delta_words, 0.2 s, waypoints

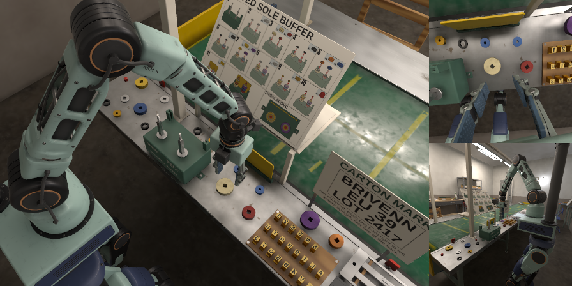R 42 909 520, -1 100 1, 81 1 -58, 56. Base. Camera 1060, 0 82 57, 100 0 0

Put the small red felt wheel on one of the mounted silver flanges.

R right 30 down 35 near 27 tipright 1 B500500500
